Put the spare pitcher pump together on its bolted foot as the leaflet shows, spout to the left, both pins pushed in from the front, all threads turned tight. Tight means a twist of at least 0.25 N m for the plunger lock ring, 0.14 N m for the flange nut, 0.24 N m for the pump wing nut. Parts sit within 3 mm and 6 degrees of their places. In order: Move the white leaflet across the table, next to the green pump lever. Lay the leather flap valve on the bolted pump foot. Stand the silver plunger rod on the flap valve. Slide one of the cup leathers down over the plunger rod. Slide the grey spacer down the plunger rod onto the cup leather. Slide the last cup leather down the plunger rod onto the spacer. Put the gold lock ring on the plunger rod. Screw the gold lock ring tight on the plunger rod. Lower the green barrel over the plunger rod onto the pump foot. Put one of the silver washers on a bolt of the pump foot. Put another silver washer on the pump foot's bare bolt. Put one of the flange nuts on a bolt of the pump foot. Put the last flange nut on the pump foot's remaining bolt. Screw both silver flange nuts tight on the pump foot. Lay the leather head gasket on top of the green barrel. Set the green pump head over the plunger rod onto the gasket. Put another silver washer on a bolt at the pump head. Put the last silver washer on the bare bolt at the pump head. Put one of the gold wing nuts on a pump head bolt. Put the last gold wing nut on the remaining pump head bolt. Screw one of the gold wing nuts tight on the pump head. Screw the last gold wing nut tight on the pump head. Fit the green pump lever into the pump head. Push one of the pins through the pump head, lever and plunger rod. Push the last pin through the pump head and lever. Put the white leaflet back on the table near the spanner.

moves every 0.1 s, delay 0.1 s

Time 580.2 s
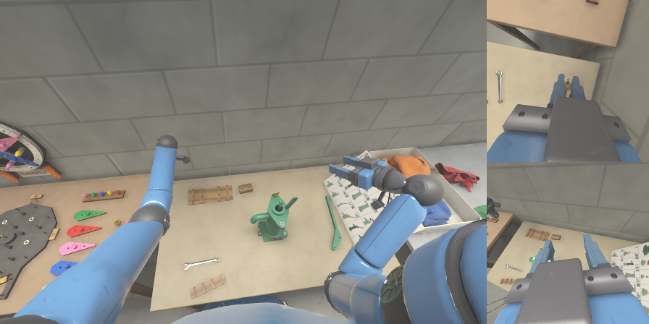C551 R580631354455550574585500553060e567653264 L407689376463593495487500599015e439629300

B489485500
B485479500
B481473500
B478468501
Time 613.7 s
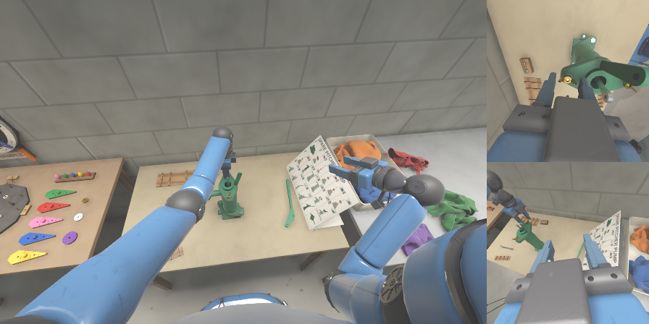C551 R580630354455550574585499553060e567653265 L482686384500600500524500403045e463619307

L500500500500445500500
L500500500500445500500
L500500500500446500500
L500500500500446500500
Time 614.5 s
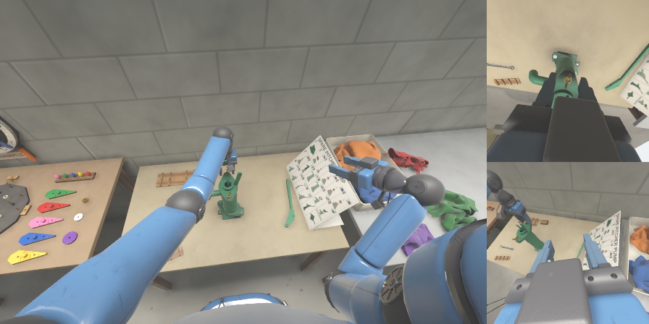C551 R580630354455550574585499553060e567653265 L482686384500600500594500535045e464619307

L499500500500445500500
L500500500500445500500
L500499500500445500500
L500499500500446500500
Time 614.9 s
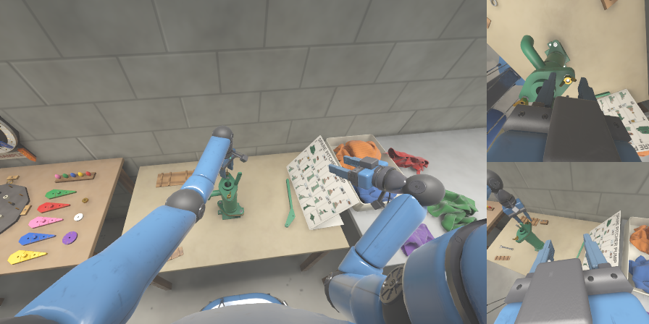C551 R580630354455550574585499553060e567653265 L482686384500600500545500589045e463619307

L500499500501446500500
L500500499501445500500
L500500499500446500500
L500500500500448500500
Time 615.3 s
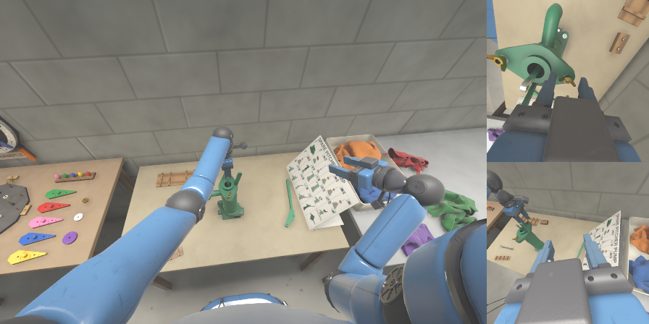C551 R580630354455550574585499553060e567653265 L482686384500600500464500593045e463619307

L500500500500451500495
L500500500500463500500
L500499500500477500500
L500499500500489500495
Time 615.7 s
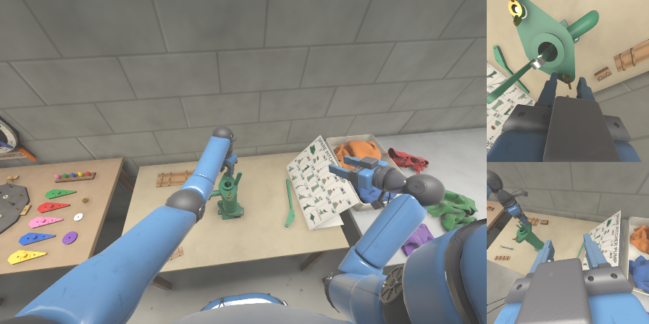C551 R580630354455550574585499553060e567653265 L482686384500600500413500550040e463619307

hold
L500500500500500500495
L500500499500502500500
L500500499500510500495
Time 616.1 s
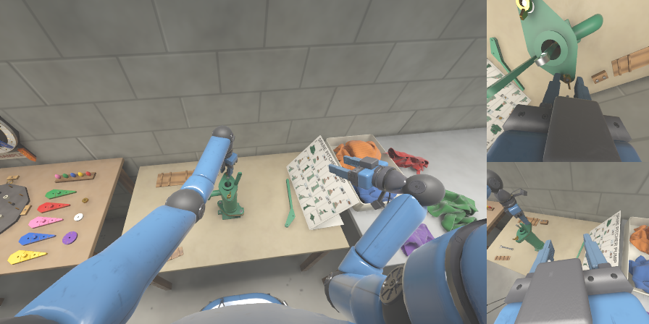C551 R580630354455550574585499553060e567653265 L482686385500600500412500548030e463619307

L500500500500520500500
L500499500500534500495
L500499500500547500500
L500499500500553500495
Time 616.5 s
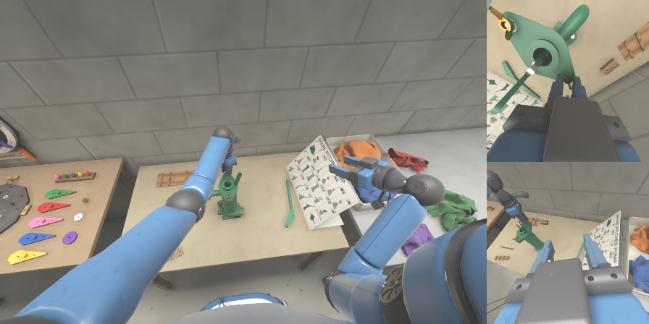C551 R580630354455550574585499553060e567653265 L482686384500600500447500585021e463619307

L500500500500555500500
L500500500500555500495
L500500500500554499500
L500500500500554500497
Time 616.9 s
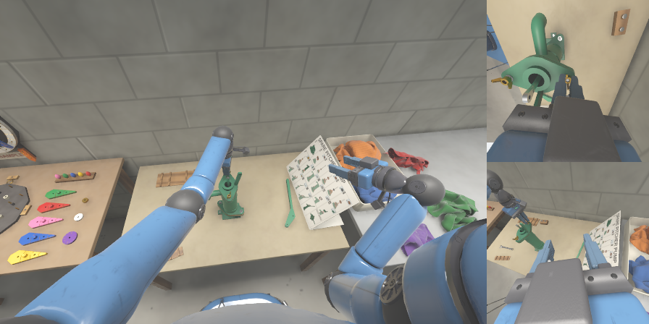C551 R580630354455550574585499553060e567653265 L482686384500600500518500598011e464619307

L500500500500555500500
L500500499500555500497
L500500499500555500500
L499500499500555500500
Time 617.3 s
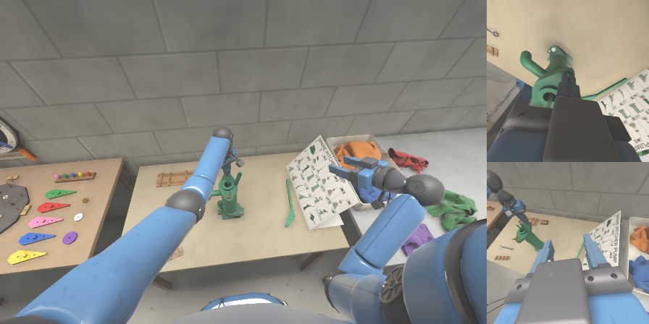C551 R580630354455550574585500553060e567653264 L482686384500600500585500552003e463619307

L499500499500555500500
L499500499500554500500
L499500499500554501500
L499500499500555501500
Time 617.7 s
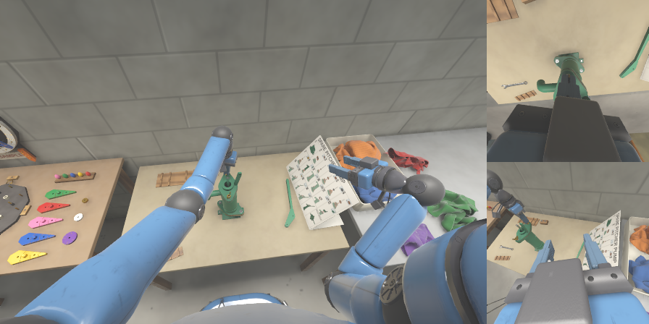C551 R580630354455550574585500553060e567653264 L482686384500600500592500461003e463619307

L499500499500555500500
L499500499500555500500
L499500499500555500500
L499500499500555500500
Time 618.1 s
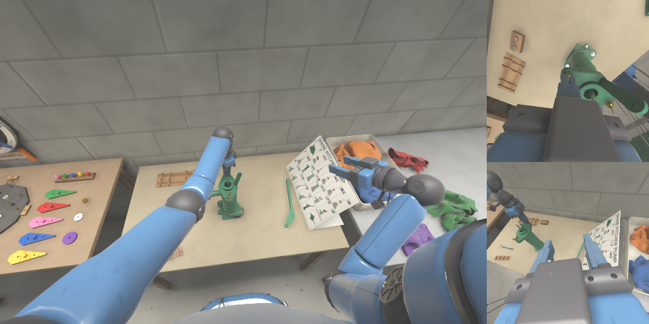C551 R580630354455550574585500553060e567653264 L482686384500600500532500405003e463619307

L499500499500555500500
L499500499500554500500
L499500500500554500500
L499500500500555500500
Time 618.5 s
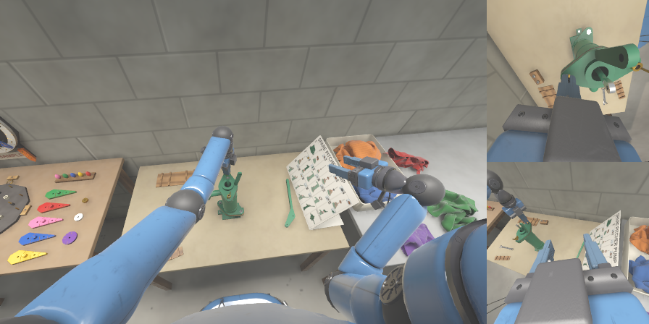C551 R580630354455550574585500553060e567653265 L482687384500600500460500408003e463619307

L499500500500555500500
L499500500500553500500
L499500500500549500500
L499500500500536500500
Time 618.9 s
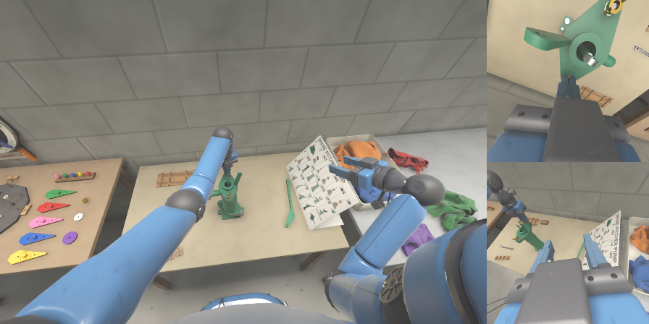C551 R580630354455550574585500553060e567653265 L482687384500600500403500476003e463619307

L499499500500523500500
L499499500500512500500
hold
hold
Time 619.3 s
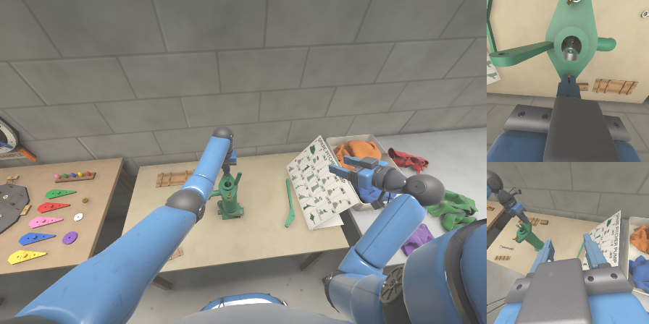C551 R580630354455550574585500553060e567653265 L482687384500600500400500498003e463619307

L499499500500500500540
L499499500500500500540
L499499500500500500540
L499500500500500500539
L500500500
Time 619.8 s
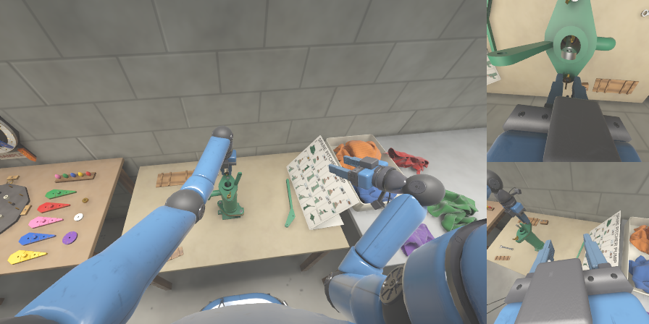C551 R580630354455550574585499553060e567653265 L482686384500600500400500498028e463619307

hold
L501499499500498500500
L501500499500490500500
L500500500500481500500
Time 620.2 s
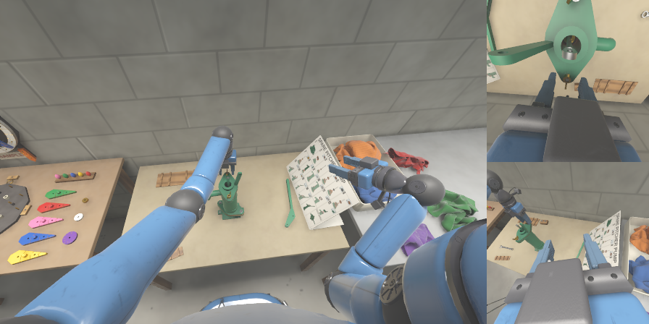C551 R580630354455550574585499553060e567653265 L482686384500600500400500494046e463619307

L500500500500467500500
L500500500500454500500
L500500500500448500500
L500499500500447500500
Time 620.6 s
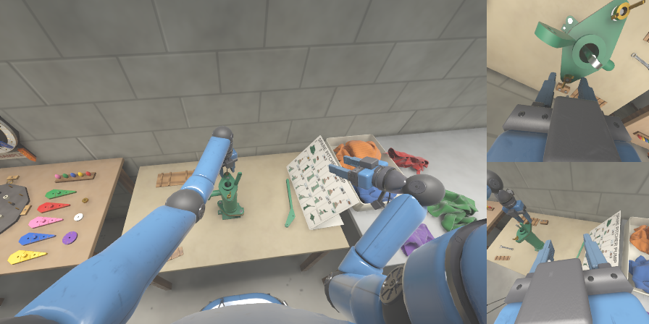C551 R580630354455550574585499553060e567653265 L482687384500600500426500433046e463619307

L500499499500447500500
L500500499500447500500
L500500500500447500500
L500499500500446500500
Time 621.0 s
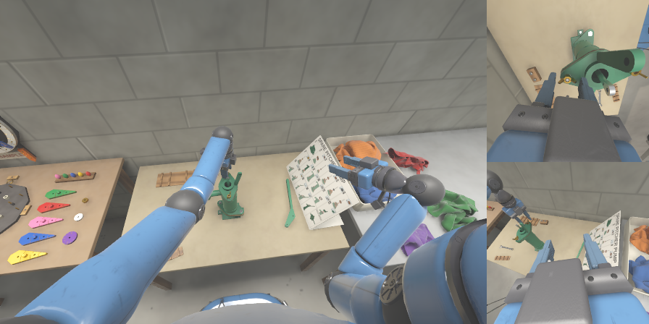C551 R580630354455550574585499553060e567653265 L482687384500600500498500400046e463619307

L500499500500446500500
L500500500500446500500
L500500500500447500500
L500500499500447500500
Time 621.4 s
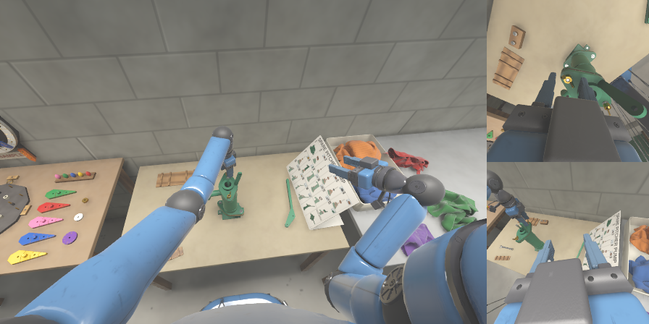C551 R580630354455550574585499553060e567653265 L482687385500600500565500424046e463619307

L499500499500449500500
L499500500500453500495
L500499500500465500500
L500499500500478500500
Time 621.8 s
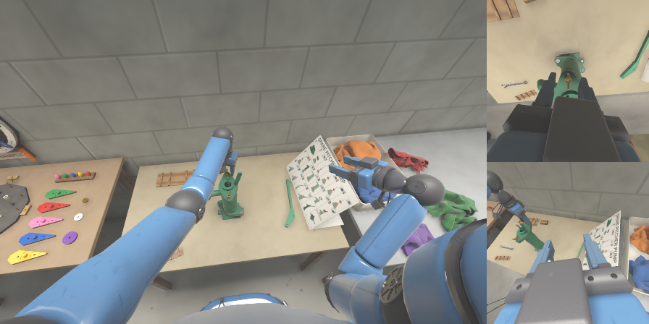C551 R580630354455550574585499553060e567653265 L482687384500600500599500488046e463619307

L500500500500489500500
L500500500500497500495
hold
L500499499500500500495
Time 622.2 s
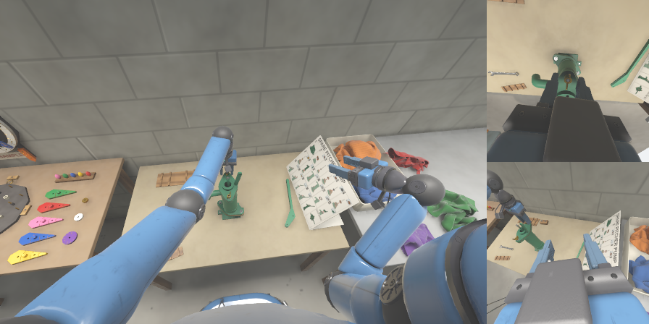C551 R580630354455550574585499553060e567653265 L482687384500600500600500503037e463619307

hold
L500500500500500500495
hold
L500500500500500500495
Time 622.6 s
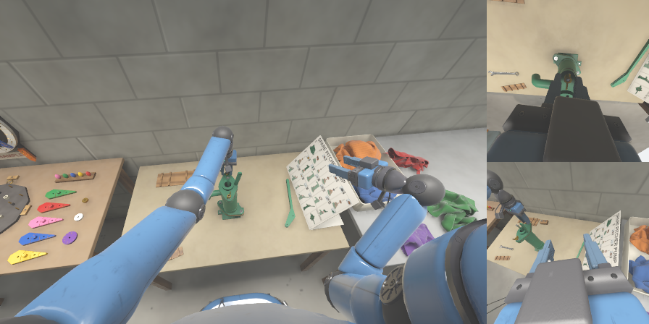C551 R580630354455550574585499553060e567653265 L482687384500600500600500503027e464619307

hold
L500499500500502500495
L500499500500510500500
L500500500500520500495
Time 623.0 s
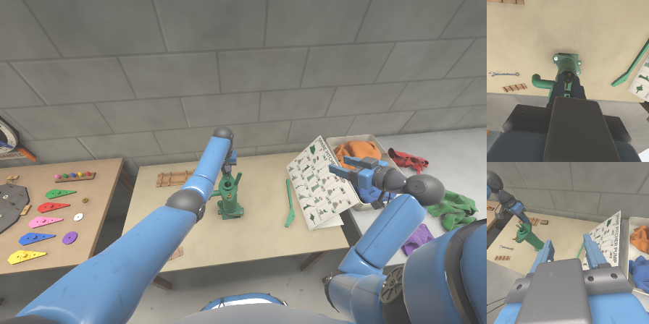C551 R580630354455550574585499553060e567653265 L482686385500600500600500496017e464619307

L500500499500533500500
L500499499500542500497
L499500499500535500500
L499500500500523500497
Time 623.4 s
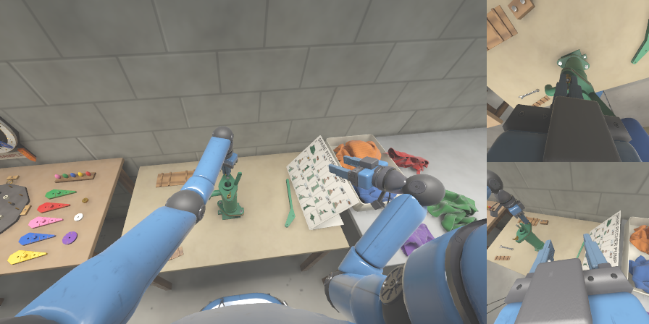C551 R580630354455550574585500553060e567653264 L482687384500600500587500451009e463619307

L499500500500512500500
hold
hold
L500500500500504500497
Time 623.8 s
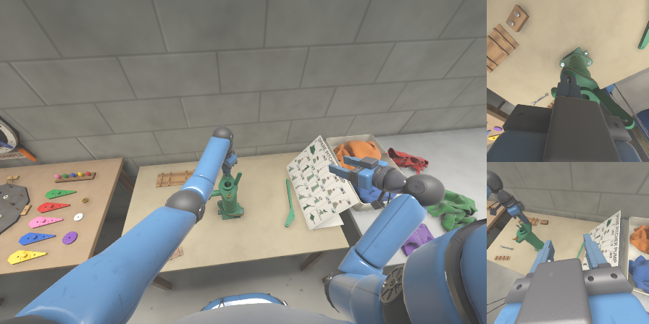C551 R580630354455550574585499553060e567653265 L482687384500600500579500439004e463619307

L500500500500507500500
L500500500500508500500
L499500500500508500500
hold
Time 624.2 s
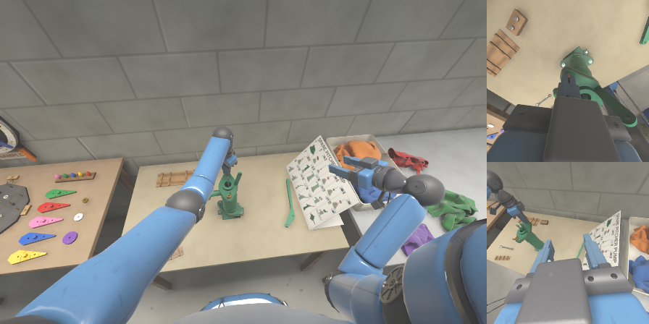C551 R580630354455550574585499553060e567653265 L482687384500600500574500433002e463619307

L499500500500503500505
hold
hold
hold
hold
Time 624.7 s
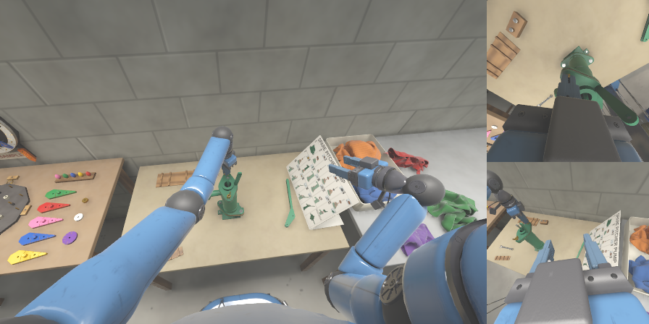C551 R580630354455550574585500553060e567653265 L482687384500600500573500431003e463619307

hold
hold
L500500500500502500521
hold
L500499500
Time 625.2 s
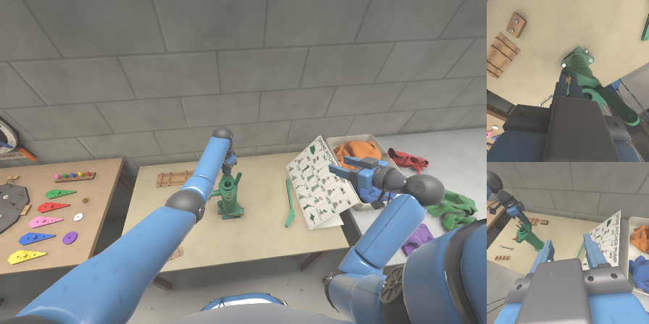C551 R580630354455550574585499553060e567653265 L482687384500600500572500430017e463619307

L500499500500500500500
hold
hold
L500493499
L499487499500499500500
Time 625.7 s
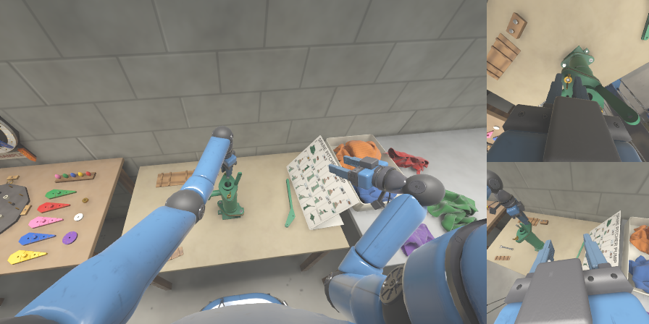C551 R580630354455550574585499553060e567653265 L482686384500600500571500430024e463620307

L496485496499494500500
L491485492498488500500
L485487486498480500500
L481490480498474500500
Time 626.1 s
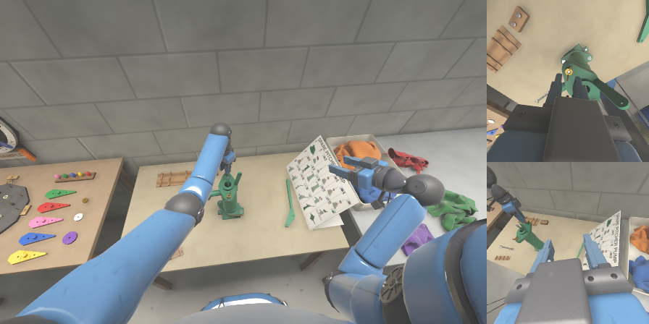C551 R580630354455550574585500553060e567653265 L479679382500600499580499440024e461624304

L481493477498471499500
L484494478498469499503
L489496481498469500500
L493497484499470500506
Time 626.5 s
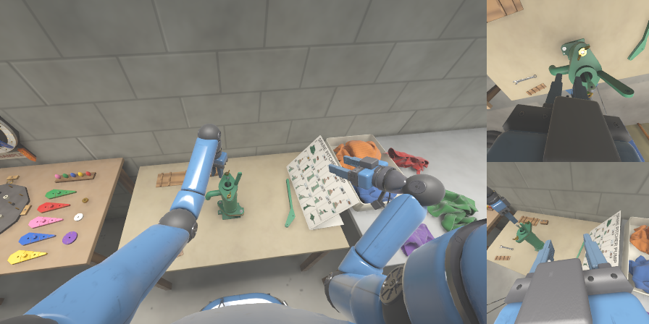C551 R580630354455550574585499553060e568653265 L472676373502600497598497482024e457632296

L496499486500469500500
L498500489500469500504
L500500491500470499500
L501500492501470499503
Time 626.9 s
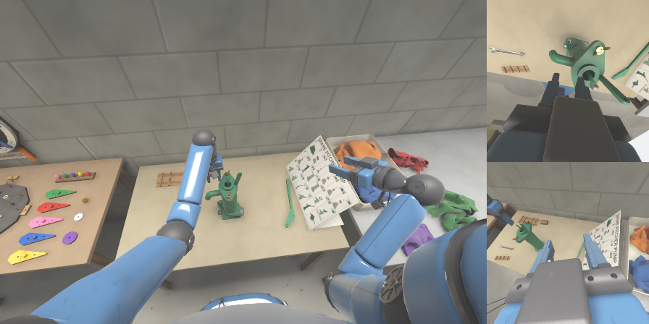C551 R580630354455550574585500553060e567653265 L470676367504600498597497524034e455636292

L501499493501470500500
L500499494501470499503
L500498495501469499500
L499498495501469499503
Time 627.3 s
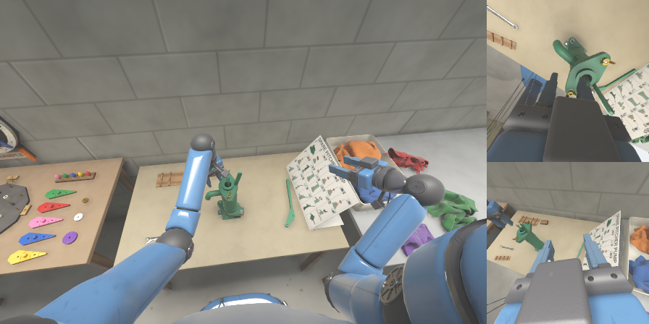C551 R580630354455550574585499553060e567653265 L470676364505600502576495565040e455639287

L499497496501470499500
L498497497501470499503
L498497497501470498500
L499497498501470498500
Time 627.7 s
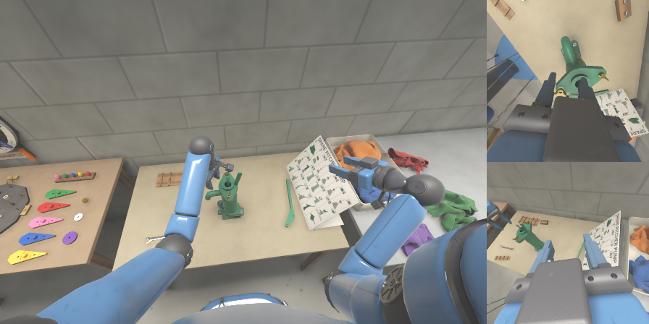C551 R580630354455550574585499553060e567653265 L470675363505600506538493592046e455641284

L500498497500469498500
L503499496500469498500
L506500496500470498500
L510501496499470498500
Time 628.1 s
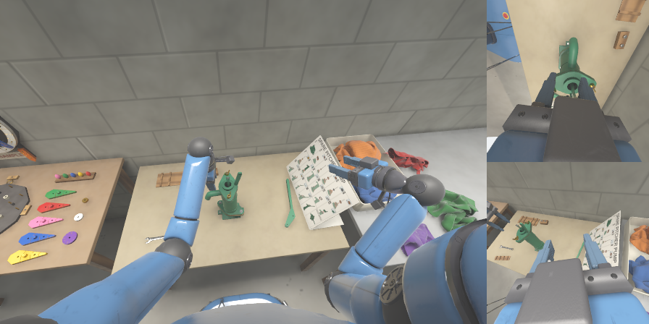C551 R580630354455550574585499553060e567653265 L470674361504600509485492599046e455643281

L514503495498470499500
L518505494497470499500
L521507492496471499500
L522509491496472499500
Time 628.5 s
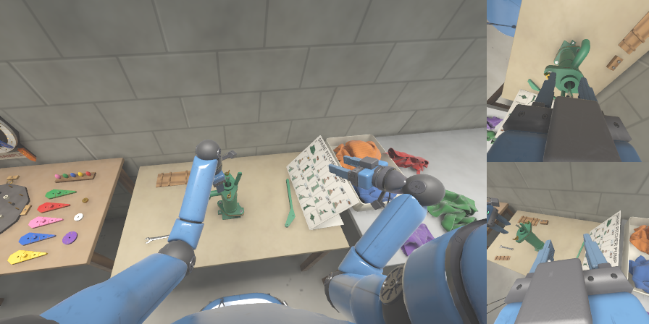C551 R580630354455550574585499553060e567653265 L476675359502600508447495585046e457643281

L519509492496476500500
L515508492496482501500
L509507493497489501500
L504506495498494500500
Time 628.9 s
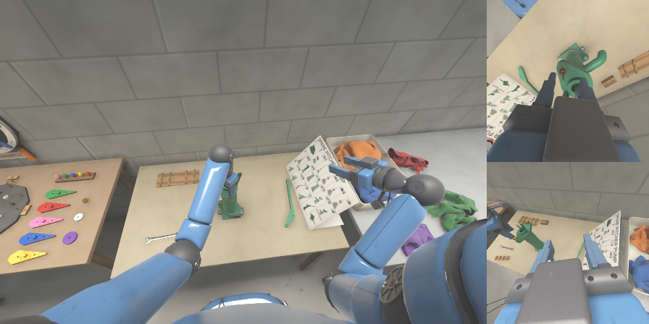C551 R580630354455550574585499553060e567653265 L485680355500600501419499559046e461642281

L502504497499497500500
hold
hold
hold
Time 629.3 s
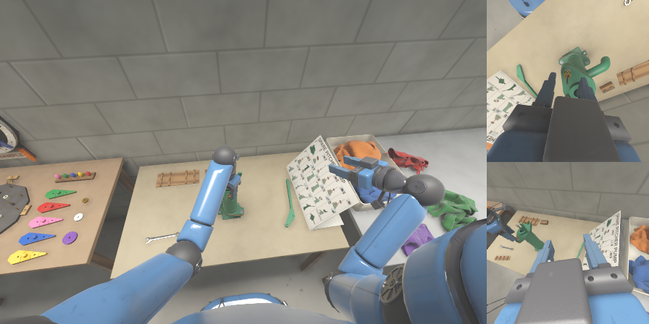C551 R580630354455550574585499553060e567653265 L486681354500600500417500555046e461643281

hold
L500504499
L500508499500500500495
L500510498
L500509499
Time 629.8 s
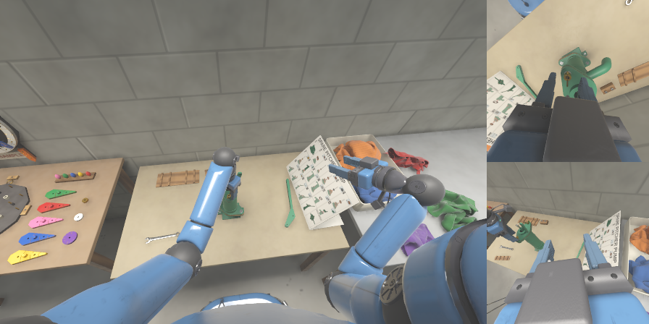C551 R580630354455550574585499553060e567653265 L486683354500600500417500555046e461643280

hold
L500501500501500500495
hold
L500500499500501500495
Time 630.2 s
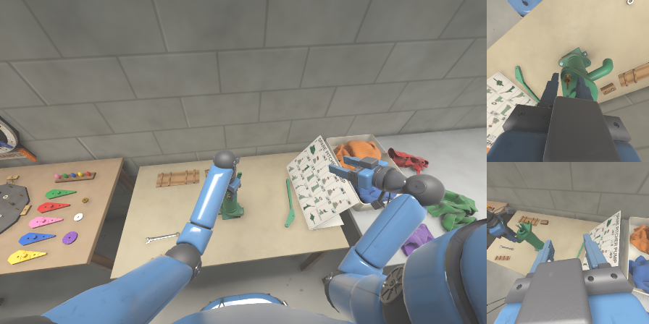C551 R580630354455550574585499553060e567653265 L486686354500600501417500555036e461643279

L500499499500509500500
L500499500500520500495
L500500500500535500500
L500500500500547500495
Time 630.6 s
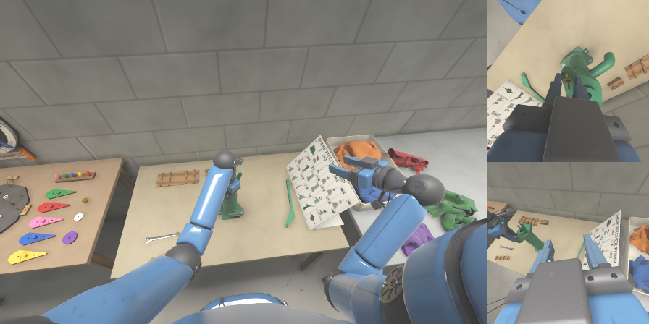C551 R580630354455550574585499553060e567653265 L486685353500600501438500579026e461644279

L500500500500553500500
L500500500500554500495
L500500499500555500500
L500500499499555500495
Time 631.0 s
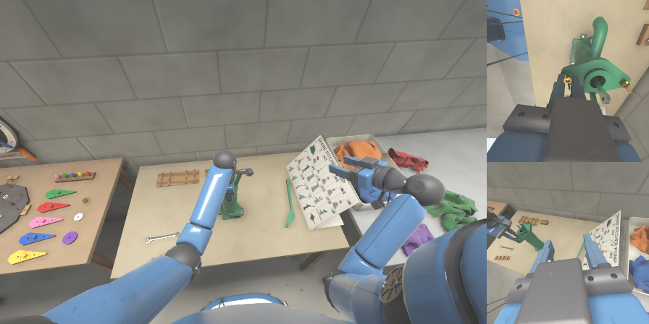C551 R580630354455550574585499553060e567653265 L486685354500600501516499599016e461644279

L500500499499555500500
L500500499500555500497
L500500499500555500500
L500499499500555500497
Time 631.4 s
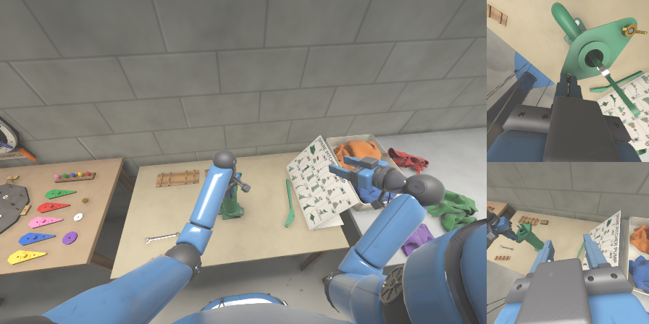C551 R580630354455550574585500553060e567653264 L486686354500600500585500553007e461643279

L500499499500554500500
L500499499500554500500
L500499499500555500500
L500499499500555500500
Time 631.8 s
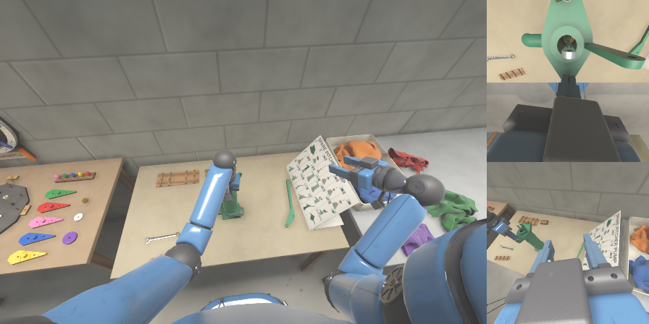C551 R580630354455550574585500553060e567653264 L486686353500600500596500472003e461643279

L500499499500555500500
L500499499500555500500
L500499499500554500500
L500499499501554500500
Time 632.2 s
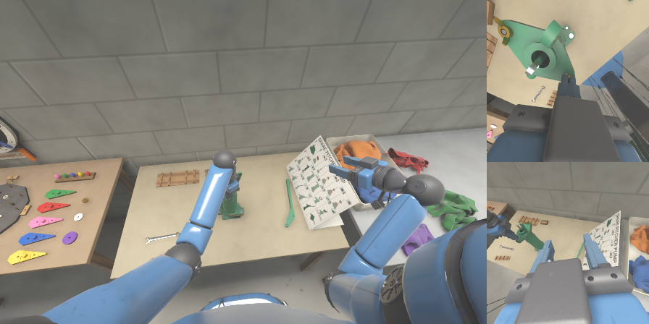C551 R580630354455550574585500553060e567653264 L486686353500600500552500415003e461643279

L500499499501555500500
L500499499500555500500
L500499499500555500500
L500499499500555500500
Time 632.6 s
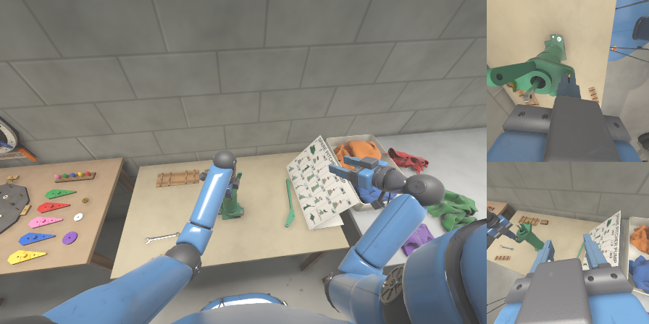C551 R580630354455550574585500553060e567653264 L486686354500600500471500404003e461643279

L500499499500555500500
L500499499500554500500
L500499499500552500500
L500499499500549500500
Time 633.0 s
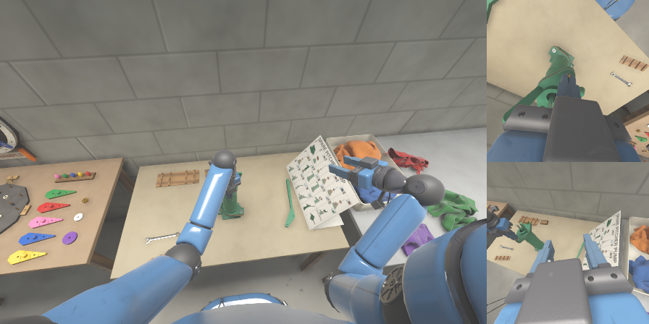C551 R580630354455550574585500553060e567653264 L486686354500600500410500457003e461643279

L500499499500537500500
L500499499500523500500
L500499499500511500500
hold
